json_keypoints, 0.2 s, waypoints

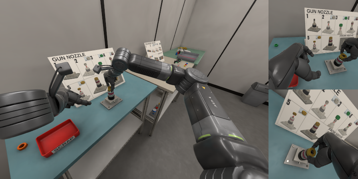R 590 -160 118, -1 -1 -100, 98 20 -1, 13, tips 16 27 124, 15 67 125, 6 43 70, -10 40 62, -21 40 56. L 498 -14 157, 30 -60 -74, -89 -45 0, 35, tips 15 -12 124, 15 -81 125, 6 -44 74, -10 -41 66, -22 -39 59. Base. Camera 152 -46 437, 68 -44 -59, -49 -87 8
{"right": {"points": [591.1, -158.7, 238.2, 573.7, -163.1, 118.4, 606.5, -156.5, 118.1], "thumb": [16.4, 26.6, 124.2], "index": [14.9, 66.7, 125.2], "middle": [6.4, 43.4, 69.7], "ring": [-9.6, 40.0, 61.9], "little": [-20.6, 39.7, 55.9]}, "left": {"points": [461.5, 57.7, 246.1, 473.5, -26.6, 157.1, 522.6, -1.6, 157.2], "thumb": [15.3, -12.3, 124.1], "index": [15.3, -81.2, 125.1], "middle": [6.3, -43.7, 74.4], "ring": [-9.8, -40.7, 66.1], "little": [-21.6, -38.8, 59.2]}, "base": [0.0, 0.0, 0.000]}

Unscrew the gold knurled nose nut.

{"right": {"points": [590.5, -160.1, 238.7, 582.4, -166.8, 118.8, 598.1, -154.2, 118.7], "thumb": [16.2, 40.1, 120.6], "index": [17.2, 51.7, 120.8], "middle": [6.4, 43.4, 66.8], "ring": [-9.6, 40.0, 59.0], "little": [-20.7, 39.6, 53.9]}, "left": {"points": [461.6, 57.8, 246.0, 473.5, -26.5, 157.0, 522.7, -1.4, 157.0], "thumb": [15.4, -12.2, 124.1], "index": [15.6, -81.1, 124.8], "middle": [6.3, -43.6, 73.7], "ring": [-9.9, -40.3, 65.7], "little": [-21.3, -38.8, 59.5]}, "base": [0.1, 0.0, 0.000]}
